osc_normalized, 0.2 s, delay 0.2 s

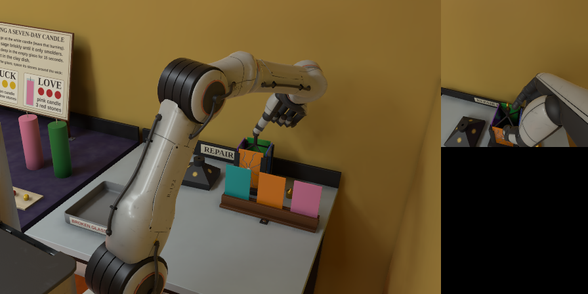R 747 66 1105, -4 52 -85, 100 10 2, 25, tips 21 35 176, 21 99 178, 9 62 105, -14 57 93, -30 56 85. Base. Camera -410 -451 1667, 77 44 -45, 51 -86 4

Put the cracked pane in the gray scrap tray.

[0.000, -0.002, -0.072, 0.000, 0.000, 0.000, 0.87, 0.000, 0.059, 0.000, 0.000, -0.055, 0.005, 0.000, 0.000, 0.000, 0.000, 0.000, 0.000, 0.000, 0.000, 0.000, 0.000, 0.000, 0.000]
